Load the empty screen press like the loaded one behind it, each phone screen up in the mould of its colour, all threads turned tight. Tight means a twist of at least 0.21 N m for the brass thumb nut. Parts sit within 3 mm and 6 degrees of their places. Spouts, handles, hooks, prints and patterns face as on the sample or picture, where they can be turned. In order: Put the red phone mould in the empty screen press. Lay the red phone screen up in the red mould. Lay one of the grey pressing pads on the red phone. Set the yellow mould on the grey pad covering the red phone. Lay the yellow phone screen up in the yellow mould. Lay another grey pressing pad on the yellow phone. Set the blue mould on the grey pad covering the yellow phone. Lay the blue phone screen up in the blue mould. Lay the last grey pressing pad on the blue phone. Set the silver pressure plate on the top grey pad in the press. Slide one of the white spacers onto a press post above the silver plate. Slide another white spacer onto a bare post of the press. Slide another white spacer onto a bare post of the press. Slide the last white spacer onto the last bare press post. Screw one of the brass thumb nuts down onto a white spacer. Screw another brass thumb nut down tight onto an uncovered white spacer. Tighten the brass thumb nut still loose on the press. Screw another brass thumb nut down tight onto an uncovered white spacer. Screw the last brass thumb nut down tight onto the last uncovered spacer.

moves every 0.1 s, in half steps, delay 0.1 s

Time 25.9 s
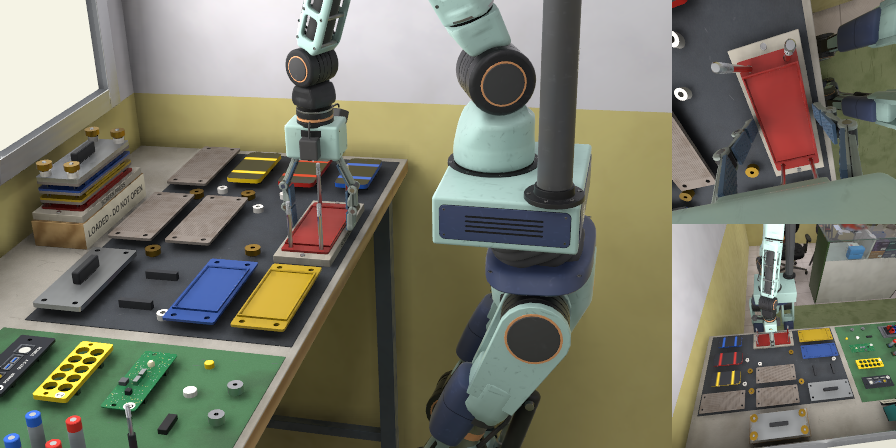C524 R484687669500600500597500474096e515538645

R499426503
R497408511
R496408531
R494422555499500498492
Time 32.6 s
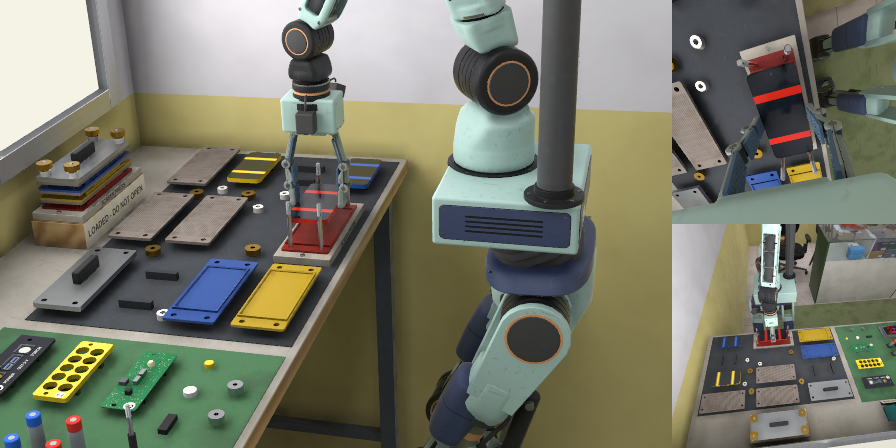C524 R483675668500600500597500474072e527533643

R501532502
R500520500
R499512498
R500506500
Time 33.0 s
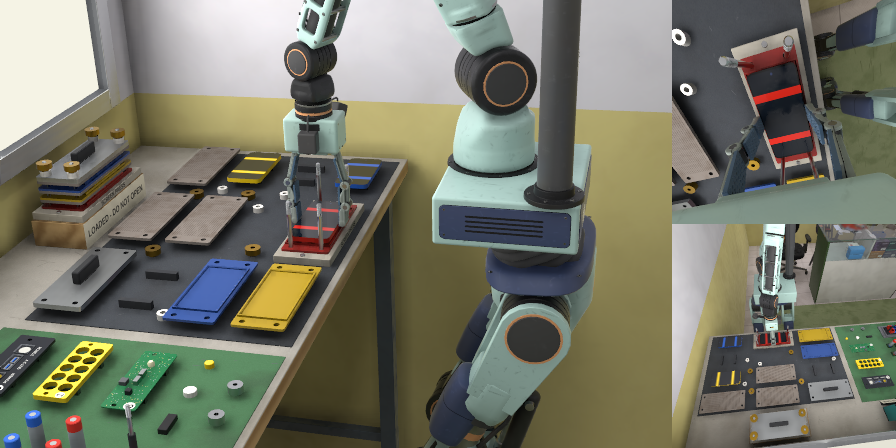C524 R484684668500600500597500474072e519536643

hold
hold
hold
R500500500500500500512
hold
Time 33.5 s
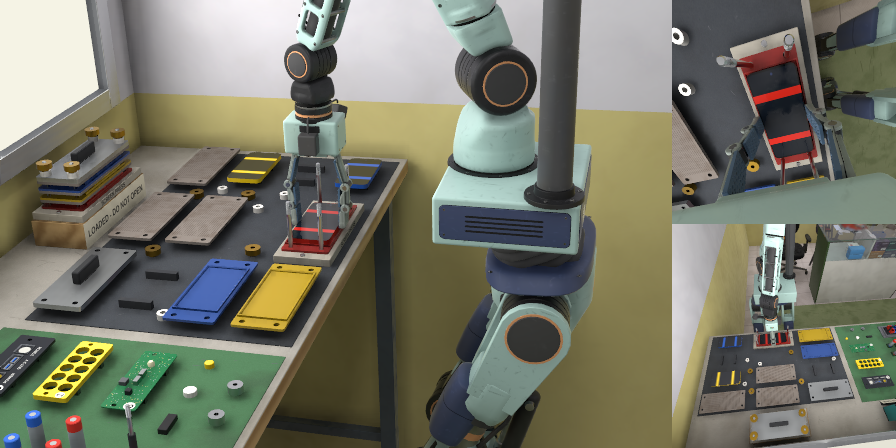C524 R484684668500600500597500474072e518537644

hold
hold
hold
hold
R500480500
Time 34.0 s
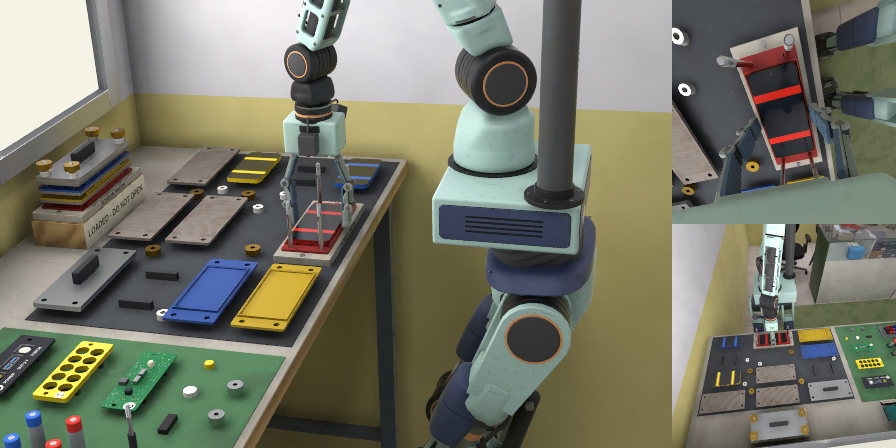C524 R484684668500600500597500474085e518537644

R496460500
R474448507
R448452515500500500512
R426476524
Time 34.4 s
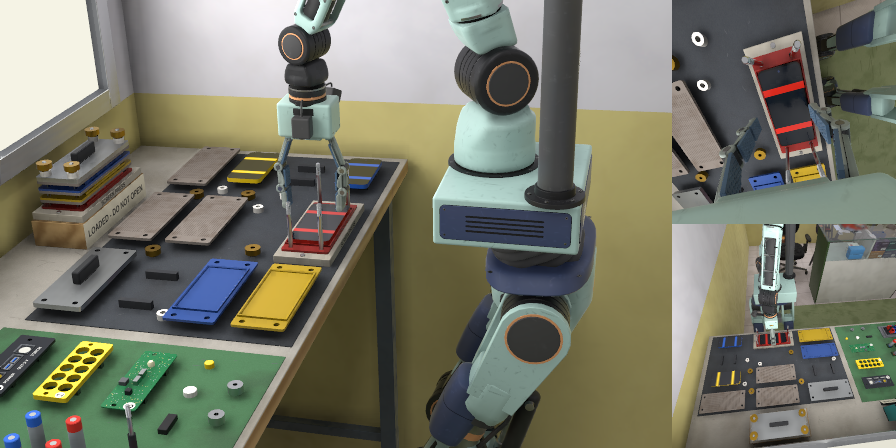C524 R480675669499600500597501474085e524534643

R412502528e432532492
R403514529
R405516528
R405514528
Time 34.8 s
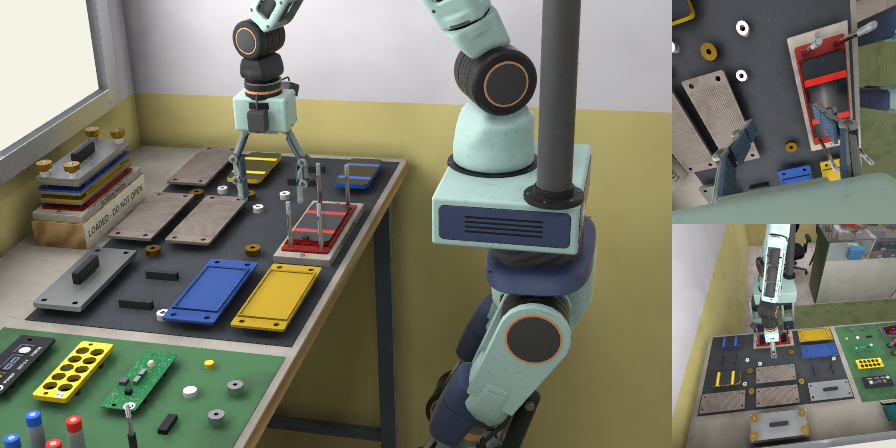C524 R460675674500600500597499474097e512540642

R405514528
R415514526501502502500
R423512524e449544505
R442508517e464534503
